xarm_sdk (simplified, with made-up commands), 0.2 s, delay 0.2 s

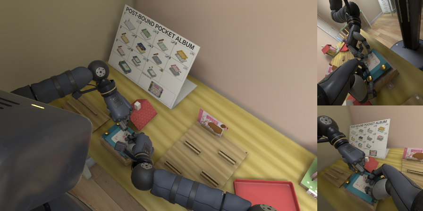R 406 103 89, 8 70 -71, 100 -9 1, 8, tips 15 35 124, 23 58 126, 6 58 125, -10 40 66, -21 39 60. L 467 179 68, 0 1 -100, 37 93 1, 12, tips 17 -27 107, 18 -66 108, 6 -44 68, -10 -40 60, -21 -39 54. Base. Camera 61 -177 896, 54 26 -80, 45 -89 2
right.set_servo_cartesian([405.6, 103.0, 89.2, 178.9, -44.9, 85.4])
right.set_gripper_position(72)
right.move_thumb(15.0, 35.1, 124.0)
right.move_index(23.4, 58.2, 125.7)
right.move_middle(6.5, 58.4, 125.2)
right.move_ring(-9.8, 40.4, 66.4)
right.move_little(-21.3, 39.4, 59.9)
left.set_servo_cartesian([467.4, 178.8, 67.7, 179.6, -0.4, 158.5])
left.set_gripper_position(110)
left.move_thumb(17.1, -27.3, 106.7)
left.move_index(17.9, -65.7, 108.2)
left.move_middle(6.4, -43.5, 68.1)
left.move_ring(-9.9, -40.4, 60.3)
left.move_little(-21.5, -39.4, 54.3)
base.move(0.0, 0.0, 0.0)

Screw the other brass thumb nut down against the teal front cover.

right.set_servo_cartesian([405.2, 101.9, 84.9, 179.7, -44.7, 84.6])
right.set_gripper_position(80)
right.move_thumb(15.0, 35.0, 124.0)
right.move_index(23.3, 58.1, 125.0)
right.move_middle(5.9, 60.6, 126.4)
right.move_ring(-9.8, 40.4, 66.7)
right.move_little(-20.8, 39.4, 59.7)
left.set_servo_cartesian([468.2, 180.1, 66.9, 179.5, -0.3, 202.9])
left.set_gripper_position(106)
left.move_thumb(17.7, -27.9, 106.3)
left.move_index(17.9, -66.3, 108.3)
left.move_middle(6.4, -43.5, 73.4)
left.move_ring(-9.9, -40.8, 65.3)
left.move_little(-21.0, -39.6, 58.3)
